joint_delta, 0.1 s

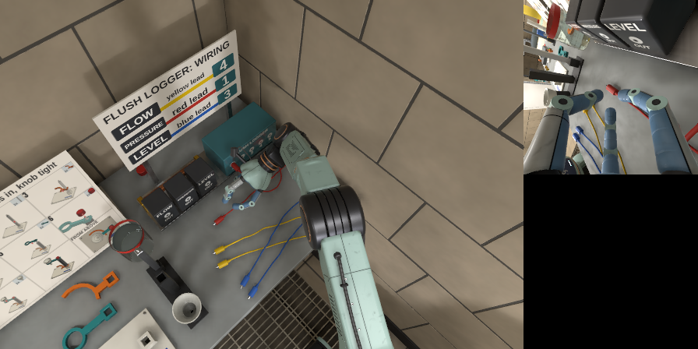R joints 34 58 64 53 82 48, 563 -170 66, 20 76 -61, -16 -59 -79, 26, tips 0 -21 146, 18 11 146, -18 10 146. Torso joints 280. Base. Camera 200 61 995, 34 -33 -88, -72 -70 -1

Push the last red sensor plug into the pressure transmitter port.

R481533433454547487500t500501499i500500500m500500500 B500500500
